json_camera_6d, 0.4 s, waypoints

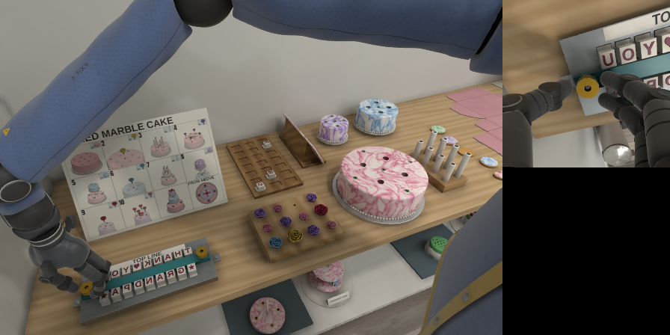R -388 275 720, 3 77 64, 100 -4 -1, 33, tips 0 -29 176, 15 27 178, -15 27 178. Camera 1563, -3 -77 -64
{"arm": {"position": [-0.388, 0.275, 0.720], "rotation": [-0.015, -0.637, 0.770, 0.999, -0.037, -0.010], "gripper": 0.033, "thumb": [0.000, -0.029, 0.176], "index": [0.015, 0.027, 0.178], "middle": [-0.015, 0.027, 0.178]}}

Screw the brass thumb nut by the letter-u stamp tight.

{"arm": {"position": [-0.388, 0.274, 0.719], "rotation": [-0.801, -0.360, 0.478, 0.597, -0.526, 0.606], "gripper": 0.033, "thumb": [0.000, -0.028, 0.177], "index": [0.015, 0.026, 0.178], "middle": [-0.015, 0.028, 0.178]}}
